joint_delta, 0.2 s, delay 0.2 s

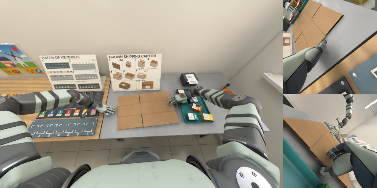R joints 85 48 41 60 -15 -69 -116, 483 -279 22, -2 38 -93, -5 92 38, 36, tips 13 15 105, 18 64 106, 3 64 105, -10 65 102. L joints 107 48 38 97 30 -20 -122, 443 262 11, -4 23 -97, -12 97 23, 24, tips 46 -87 62, 22 -119 84, 5 -128 86, -15 -121 82. Torso joints 723. Base. Head -4 54. Camera 127 -5 668, 59 -4 -81, -7 -100 0

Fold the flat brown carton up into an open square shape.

R506493495530500529504508t499493500i500500500r500500500 L499485504504505511516499t500500500i500498496m498502502r500500500 B500500500
